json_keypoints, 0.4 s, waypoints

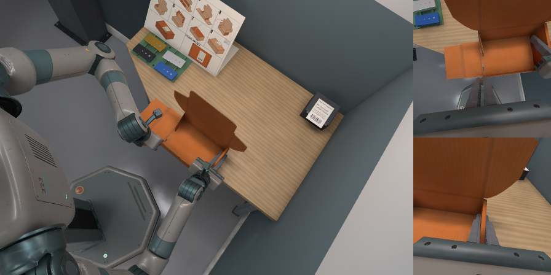R 622 -81 889, 75 33 -58, 41 -91 1, 9. L 402 82 968, 24 7 -97, 42 -91 4, 8. Base. Camera 344 -270 2099, 20 23 -95, 89 -45 8
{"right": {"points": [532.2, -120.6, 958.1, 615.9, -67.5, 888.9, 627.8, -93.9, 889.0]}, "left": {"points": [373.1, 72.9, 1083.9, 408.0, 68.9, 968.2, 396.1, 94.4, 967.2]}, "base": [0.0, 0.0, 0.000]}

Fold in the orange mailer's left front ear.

{"right": {"points": [533.4, -120.0, 936.0, 617.6, -68.7, 866.4, 627.7, -91.2, 866.4]}, "left": {"points": [359.6, 78.5, 1030.9, 364.9, 69.5, 910.9, 356.7, 87.9, 910.8]}, "base": [0.1, 0.1, 0.000]}
